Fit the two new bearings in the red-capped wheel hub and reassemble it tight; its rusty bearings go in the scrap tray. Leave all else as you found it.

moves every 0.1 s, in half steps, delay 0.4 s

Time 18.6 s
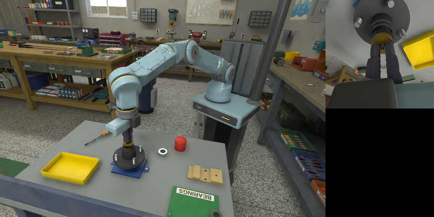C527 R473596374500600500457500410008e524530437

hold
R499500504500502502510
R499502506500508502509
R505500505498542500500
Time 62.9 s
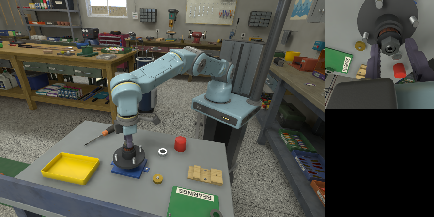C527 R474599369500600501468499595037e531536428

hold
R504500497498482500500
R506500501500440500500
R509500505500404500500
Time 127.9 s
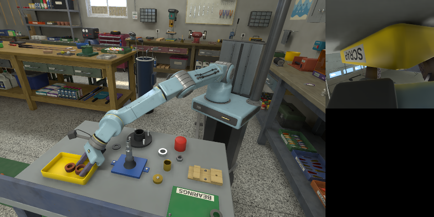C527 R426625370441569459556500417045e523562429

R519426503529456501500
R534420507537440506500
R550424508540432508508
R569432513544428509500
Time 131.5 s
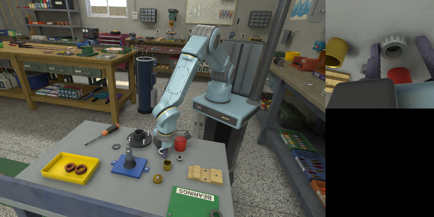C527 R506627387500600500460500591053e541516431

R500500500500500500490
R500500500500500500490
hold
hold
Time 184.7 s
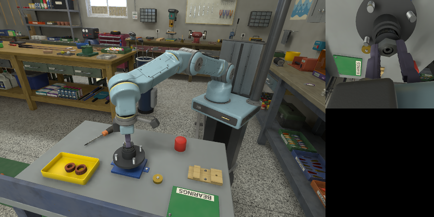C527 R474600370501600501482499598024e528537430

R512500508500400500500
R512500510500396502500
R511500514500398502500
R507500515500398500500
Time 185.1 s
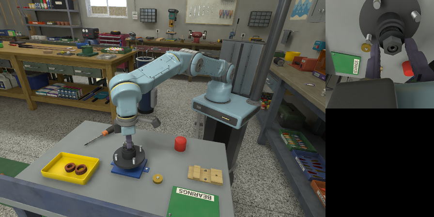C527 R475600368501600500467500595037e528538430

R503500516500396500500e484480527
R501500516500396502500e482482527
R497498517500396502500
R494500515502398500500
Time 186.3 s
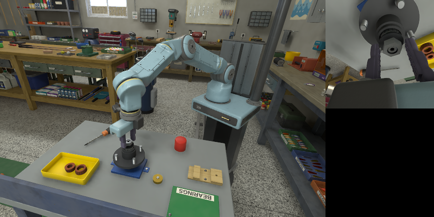C527 R475599377500600500454500411037e521527442

hold
hold
hold
hold
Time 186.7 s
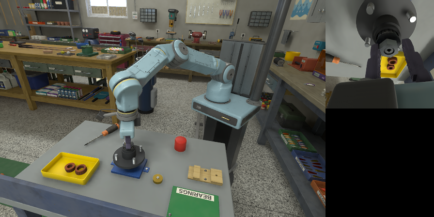C527 R473600376499600500518500402027e515534446

R502500502500532500500e511488492
R508500499500576498500e527476479
R510500496500598498500e538474471
R510500496498602500500e530476475
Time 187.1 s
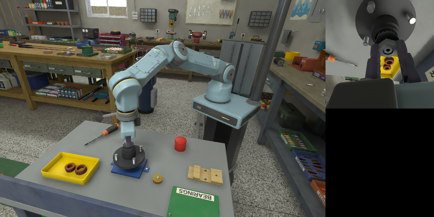C527 R473600376499600500521500402024e515534446

R509500494498600500500e518486487
R509500492498600498500
R507500491498602498500
R505500491498602500500
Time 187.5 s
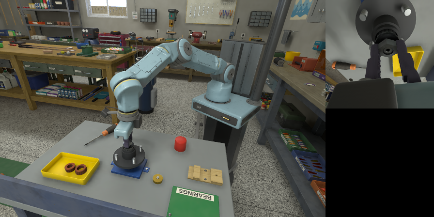C527 R474600376500600500476500403024e519531442

R504500489498602500500
R502500489498602500500
R500500490498604500500
R498500490498604500500
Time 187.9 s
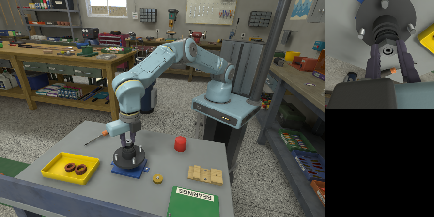C527 R476600374500600501415500447024e523529438

R496498490498604500500
R494498491498604500500
R493498493498604500500
R493498495498604500500
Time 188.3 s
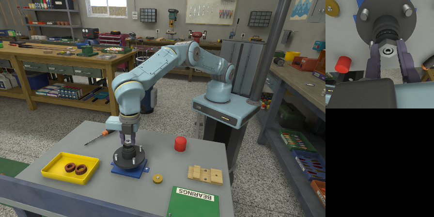C527 R476600372500600501402500522024e526531435

R495498497498580500500
R498498498498538500500
hold
hold
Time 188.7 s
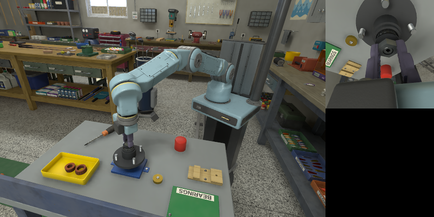C527 R475600370501600501447500585024e527536431

R503498493498500500513
R507498491498492500500
R509500494500454502500
R510500500500416502500
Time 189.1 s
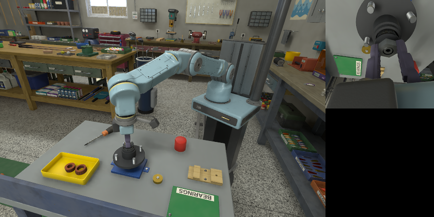C527 R473600370501600501482499598024e527538430

R513500506500400500500
R514500510500398500500
R510500513500398500500
R507500515500396502500
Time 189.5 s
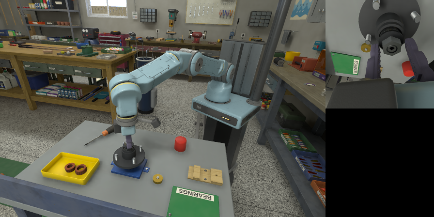C527 R475600369500600501467500595037e528537430

R503500516500396502500
R501500516502398500500
R497500517502396500500
R494500515500398500500
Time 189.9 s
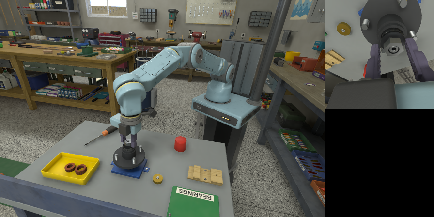C527 R477600371500600500411500545037e527531433

R492500513500400500500
R488500512500402502500
R487500510500402502500
R487500506500402500500e475514520
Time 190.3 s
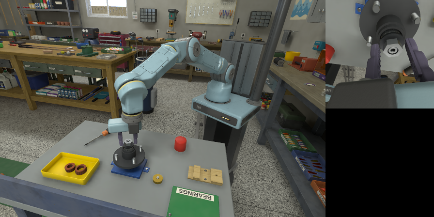C527 R478600374500600501405500468037e525527438

R486502500502402500500e465532522
R483502495502404500463e466544518
R489500494500434500500e479532510
R495500497500472500500e493514505
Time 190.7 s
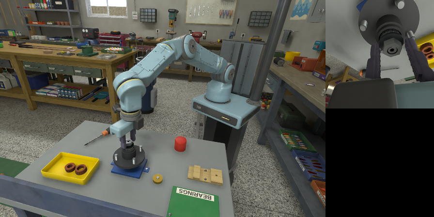C527 R475600377499600500454500411037e522527442

R500498500500494500500
hold
hold
R500498502500502500500
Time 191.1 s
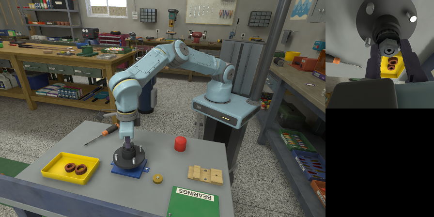C527 R472600376500600500517500402025e515534445

R504500501500532500500e511488492
R510500498500576500500e529474479
R512498498498598498500e529472477
R512498496498600500500e520480487
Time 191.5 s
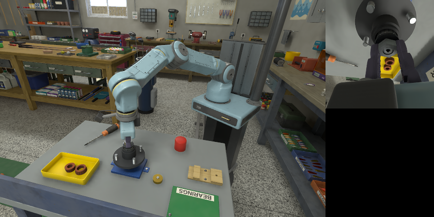C527 R472600376499600500521500402024e515534445

R509498494498600500500
R509498492498598500500
R509498490498600500500
R506498489498600500500
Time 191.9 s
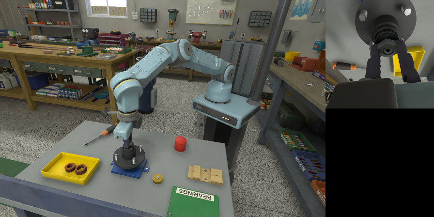C527 R474600376500600500475500403024e519531442

R504498489498602500500
R502498488498604500500
R500498488498604500500
R498498488498604500500
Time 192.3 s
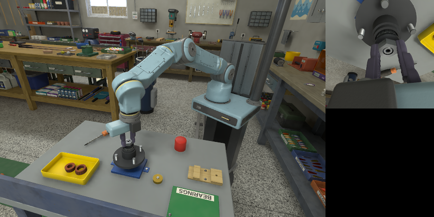C527 R476600375500600501415500447024e522530439

R496498488498602500500
R494498491498602500500
R492498491498604500500
R491498493498602500500
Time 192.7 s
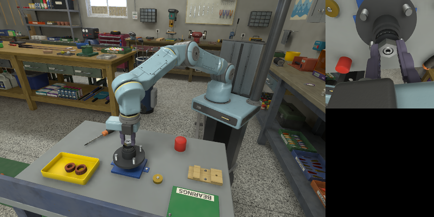C527 R476600372500600501403500523024e525532435

R493498495498580500500
R498498498498538502500
R500498498498510502500
hold
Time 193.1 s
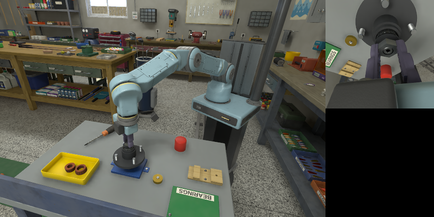C527 R475600370501600501447499585024e527536432

hold
R503498493498498500513
R504498489498492500500
R507500495500456502500
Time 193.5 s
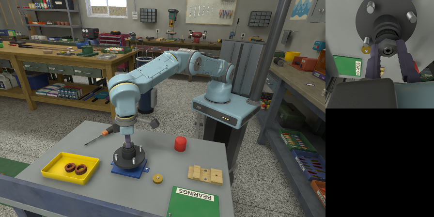C527 R474600370501600501482499598024e527538431

R511500502500416502500
R513498508500398500500
R512500510500396500500
R508502513500396500500
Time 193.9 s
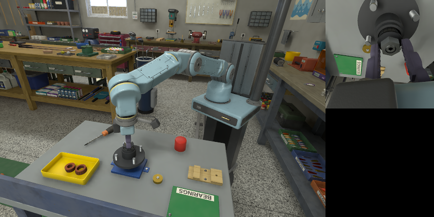C527 R474600369501600500480500598037e527539430

R509500515500398502500
R505500515500398502500
R501500516500398500500e482486525
R497500517502396500500e482490525
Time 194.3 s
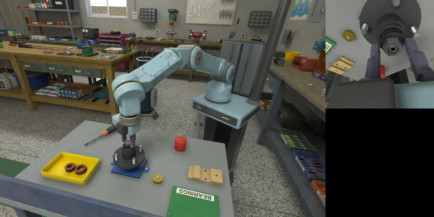C527 R477600370500600500421500561037e527533433

R494498515500398502500e483490521
R492500513500400502500e481496521
R488502512502402500500e483506519
R485502509502402500500e482512515
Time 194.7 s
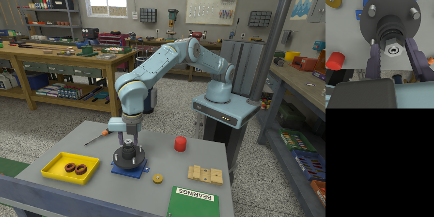C527 R478600373500600500401500487037e524528438

R487500506500402500500e471518523
R486500500500404500500e464534526
R485500496500406500463e464544518
R489500494500430500500e479536508
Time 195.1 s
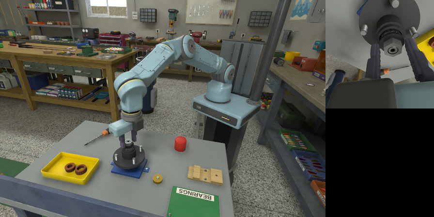C527 R476600377499600501438500421037e521527442

R495500497500470500500e492516501
hold
hold
hold
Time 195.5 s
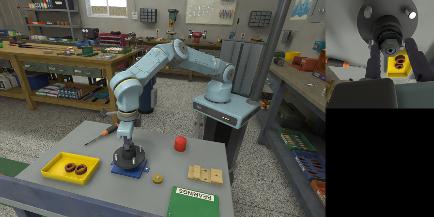C527 R473600377500600500508500400034e514534447

hold
R502500502500528500500e509488494
R508500499500570500500e525474482
R510500498500596500500e536466474
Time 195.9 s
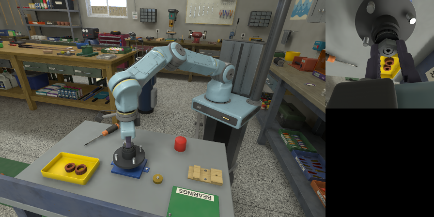C527 R473600376500600499521500402024e513536447

R512500496500600500500e536470472
R509500494500600500500e527484477
R509500492498600500500
R507500491498600498500
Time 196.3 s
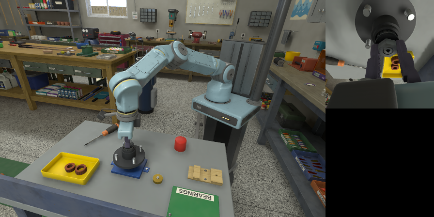C527 R473600376500600500496500400024e515534445

R507500491498600498500
R504500489498602500500
R502500489498604500500
R500500488498604500500
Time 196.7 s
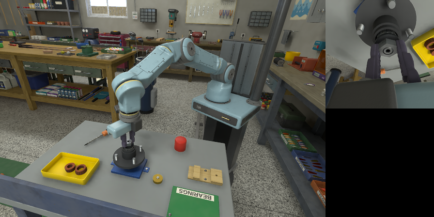C527 R475600375499600501428500431024e521529440

R498500488498604500500
R496500490498602500500
R494500491498604500500
R493498493498604500500
